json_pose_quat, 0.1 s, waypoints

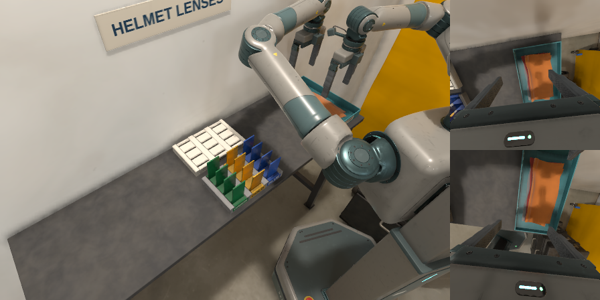R 485 6 187, 0 0 -100, 41 -91 0, 128. L 644 78 186, 0 1 -100, 40 -91 0, 128. Base. Camera -250 661 829, 63 -18 -76, -26 -97 1
{"right": {"position": [0.485, 0.006, 0.187], "rotation": [0.001, 0.978, 0.209, 0.000], "gripper": 0.128}, "left": {"position": [0.644, 0.078, 0.186], "rotation": [0.002, -0.978, -0.207, -0.002], "gripper": 0.128}, "base": [0.000, 0.000, 0.000]}

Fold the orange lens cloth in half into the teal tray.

{"done": true}
